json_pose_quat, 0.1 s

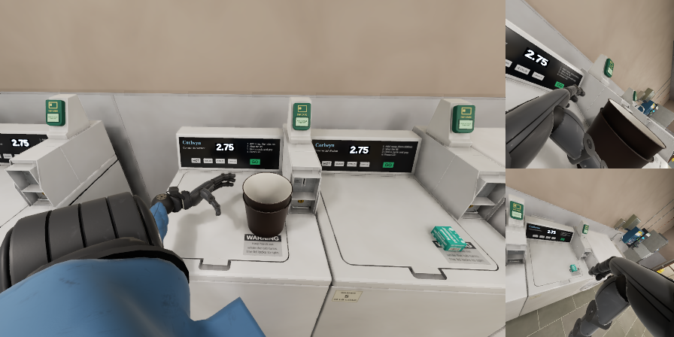R 362 57 620, 0 0 -100, 100 0 0, 96, tips 17 -13 122, 29 106 124, 6 107 125, -18 107 121. L 354 590 127, 65 -73 -21, -76 -64 -12, 96, tips 17 36 107, 32 -130 106, 6 -131 107, -21 -131 104. Camera 76 74 636, 49 67 -56, 80 -59 0
{"right": {"position": [0.362, 0.057, 0.620], "rotation": [0.000, -0.707, -0.707, 0.002], "gripper": 0.096, "thumb": [0.017, -0.013, 0.122], "index": [0.029, 0.106, 0.124], "middle": [0.006, 0.107, 0.125], "ring": [-0.018, 0.107, 0.121]}, "left": {"position": [0.354, 0.590, 0.127], "rotation": [0.222, 0.688, -0.362, 0.588], "gripper": 0.096, "thumb": [0.017, 0.036, 0.107], "index": [0.032, -0.130, 0.106], "middle": [0.006, -0.131, 0.107], "ring": [-0.021, -0.131, 0.104]}}

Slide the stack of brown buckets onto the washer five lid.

{"right": {"position": [0.362, 0.057, 0.621], "rotation": [0.000, -0.707, -0.707, 0.001]}, "left": {"position": [0.352, 0.578, 0.087], "rotation": [0.237, 0.688, -0.303, 0.616], "thumb": [0.017, 0.037, 0.106]}}
